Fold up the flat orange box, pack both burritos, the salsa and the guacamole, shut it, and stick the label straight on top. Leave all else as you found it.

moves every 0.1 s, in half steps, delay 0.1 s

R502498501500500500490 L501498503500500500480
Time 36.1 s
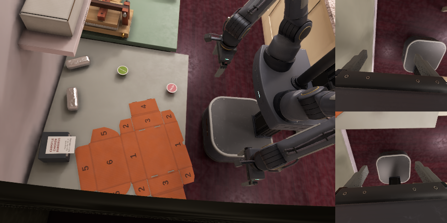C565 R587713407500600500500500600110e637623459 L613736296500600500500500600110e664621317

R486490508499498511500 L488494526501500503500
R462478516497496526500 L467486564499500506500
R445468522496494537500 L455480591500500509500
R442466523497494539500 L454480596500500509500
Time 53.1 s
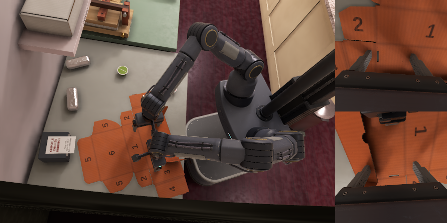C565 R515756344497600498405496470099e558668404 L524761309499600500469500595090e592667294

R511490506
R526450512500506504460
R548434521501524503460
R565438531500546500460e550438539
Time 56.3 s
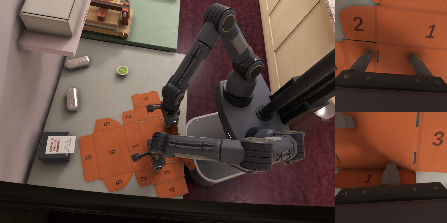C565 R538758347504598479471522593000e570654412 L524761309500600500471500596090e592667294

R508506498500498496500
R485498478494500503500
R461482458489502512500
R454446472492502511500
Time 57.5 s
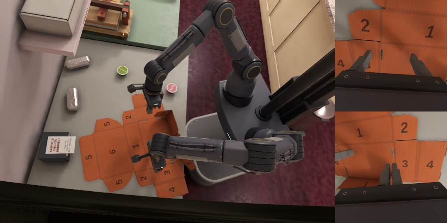C565 R515744359499597475471524593012e571654420 L524756305500600501471499596089e594665293

R422556517518500496500 L482502417510500503460
R421560511519500494500 L482508413510500503467
R426554510518500496500 L484508421510500503500
R456534506 L492506452
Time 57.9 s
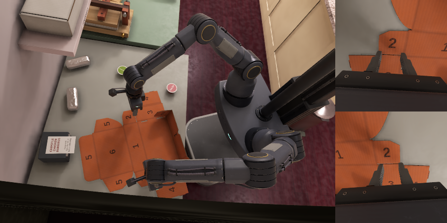C565 R495757363503599488471512595034e556671409 L519757285497600510471490595035e595671281

R488510500
L504498502
R502498501500500500500
hold
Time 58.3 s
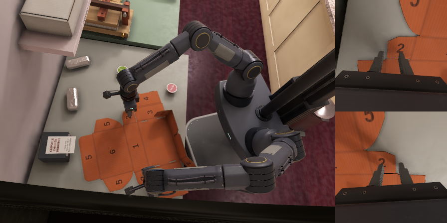C565 R494758363503599490471511595034e555673408 L519757283497599510471490595035e595672280

hold
hold
R502514501502500501500 L495518502
R504528500 L488534505497502501500
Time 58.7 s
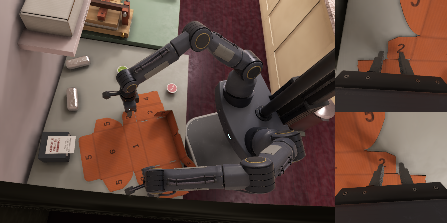C565 R494759363503599490471510595034e555673408 L519759283497599510471490595035e594673281

R506522494502500501500 L490526510
R506508489 L494506515
R507508483 L493508517
R508506481 L495506518
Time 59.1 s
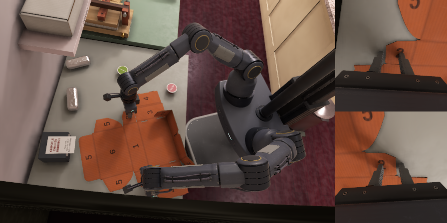C565 R494761363502600492471508595036e554674407 L517761284498600508471492595036e592675282

R507502483498500499500 L496500516
R506494489 L498494512502500501500
R505482491502500501500 L498480512500500500500
R506468489505500503500 L499468515496500500500
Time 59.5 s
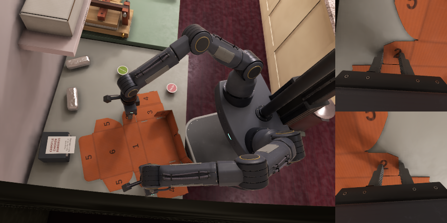C565 R494761361502600494471507596035e555674405 L517761285498600506471493596036e592675283

R509464484507500504500 L498464517492500498500
R509466484506500501500 L498468517494502499500
R504482497493500496500e497502514 L501482503507502504500
R498504512481500494500e487512545 L507502488519500506500
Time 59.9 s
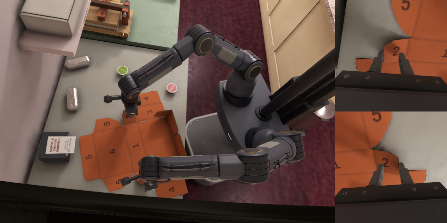C565 R495754360501600497471503596034e556671403 L516754287499600503472497596035e592672286

R496532520476500494500e483520548 L508530481524500506500
R499548515480500496500e483526536 L508548486519500506500
R502534501488500498500 L503536499511500504500
R505510491 L500510509
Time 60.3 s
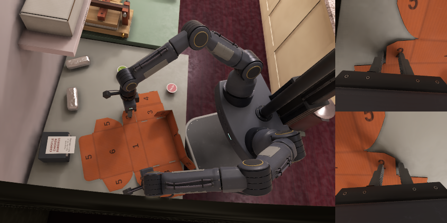C565 R494761363504599484472517594034e554674411 L517761284495599516472483594035e594675278

R505504487498500499500 L497504514502500501500
R507502483495500497500 L497502519506500501500
R507494483487500495500 L497494519514500503500
R506484485481500494500 L496484516519500506500
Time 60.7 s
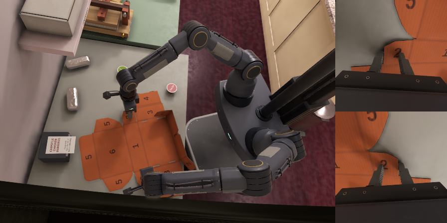C565 R494760361506598481472520594035e553675412 L517760286494598520472479594036e594676278

R508474481484500496500 L497474519515500506500
R510466478491498500500 L495464525
R514460471493498508500 L494460531501502510500
R516456463491500516500 L492458539498502517500
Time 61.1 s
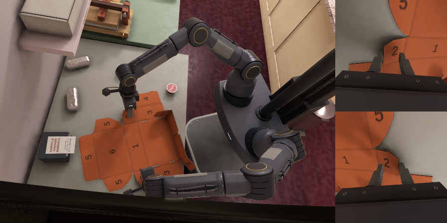C565 R495754359505597475472526592036e555672414 L516754288490596525473474593037e597673277

R520458452491500516500 L488460551498500517500
R522468444495498509500 L487466557500500512500
R519476440 L483476559501500507500
R521486436497500501500 L483486564e486500522
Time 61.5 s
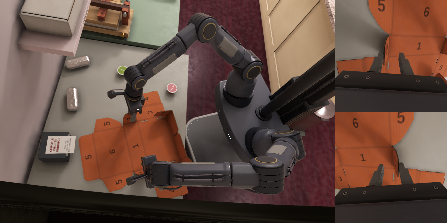C565 R498747350497596471469526591034e559666413 L514747297482596523475473593035e599667280

R520502438490500497500 L483502564509502500500
R520518443484498491500 L483516559516502500500
R515532456481498485500 L488532546523502499500
R512538466480498482500 L491540536529502497500
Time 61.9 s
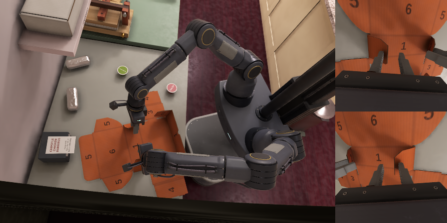C565 R502749337502593464470535589034e557668408 L510749310482593531476466591035e595670283

R508542477480498482500 L495542522528500495500
R504538489484500484500 L498538512522500494500
R502524496490500490500 L500524504514500496500
R503512499497500496500
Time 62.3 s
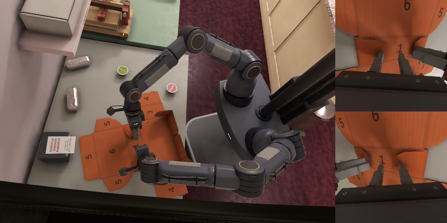C565 R503756333514587452475550583034e551679409 L508756314485587548475450583034e591681278

hold
R504512497
R503506499502500501500 L503506504497500501500
R502480501512500511500 L503480499483500502500
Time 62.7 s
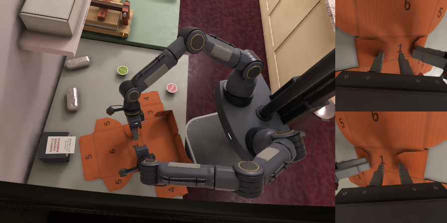C565 R503756333513587453475549583034e551679409 L508756314485587547475450583034e591681278

R500452509523500520503 L506450494469498506540
R492436527529502523500 L517434477463498509540
R483440543532504520500 L527440460459496507540
R474454556533504516500 L532456447461494504540
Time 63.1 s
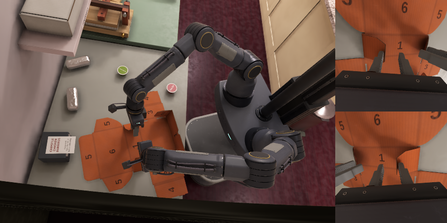C565 R501746338500596471471528592036e558668404 L511746309481595523475472593037e597666285

R468464562534502512500 L536466442462494507540
R469484549534502505500 L552492460468494508540
R473502529533502498500 L563518484474496511540
R484508512521500495500 L565542502477498513535
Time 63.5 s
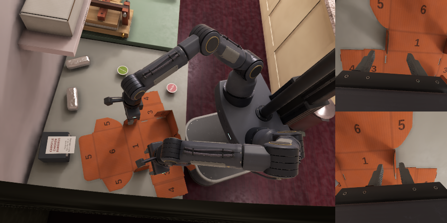C565 R494742348496600496471503596037e559669396 L521744301474597499472494596083e607654290

L561558509481498514500
L543564510488498514500
L521564507496500511500
L510542503499500506500
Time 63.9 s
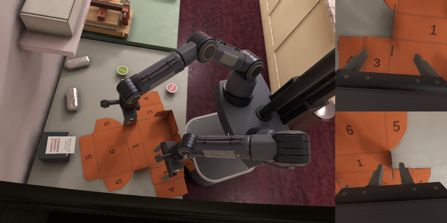C565 R493742348497600499471500596037e558671394 L530757302464593490472500596110e608650296

hold
L502498501
hold
hold
hold
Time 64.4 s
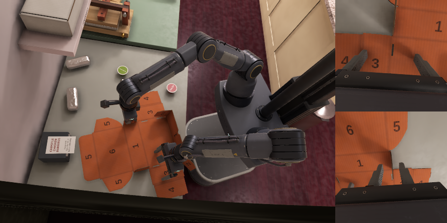C565 R493742348497600499471500596037e558671394 L531759302464593489471500596110e608650297

R502518501 L500502500
R504538502502502501464 L500508500
R504548502 L500514500
R504542502499502502500 L502520501
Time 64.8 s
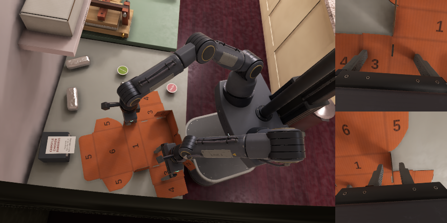C565 R493749348497600500472499596037e557673394 L531760302464593489471500596110e607651298

R502526501 L502528501
L502536501e479520497
L502538501
hold
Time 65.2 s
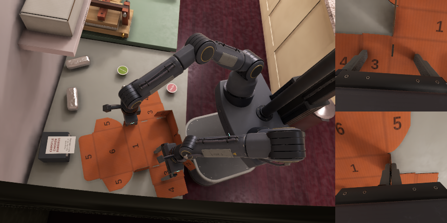C565 R494752349496600499472500596002e557673394 L531760302463592489471500596110e606651298

hold
hold
R504494500496500511504e511474522
R511488504494500524500
R518484505492500532500
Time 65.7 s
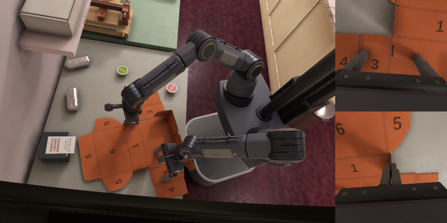C565 R495751349486599496472500596002e560668398 L531760302463592489471500596110e607651297

R523482508492500532500
R531484510493498526500
R538484509494498519500 L503538499
R544488508494498515500
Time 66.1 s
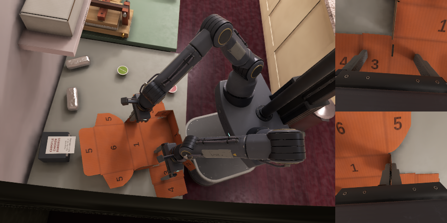C565 R499749351463592490473499596003e570655402 L531760303463592490474500597110e607651296

R548494508495498513504
R551500507497496510500
R552510506500496504500
R549520506501496503500
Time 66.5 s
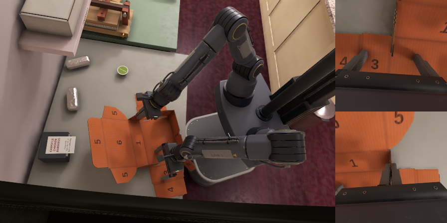C565 R506748353452587487474500596003e577649402 L531760303462592490475500597110e607651296

R545528506499498502500
R541534504499498502500
R537540504502496501500
R527540501504496497500
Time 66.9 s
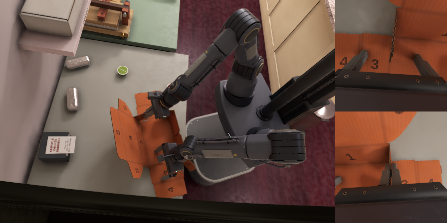C565 R513750355446583485474501597003e585644396 L531760303462592490475500597110e607651296

R517536498
R508530498
hold
hold
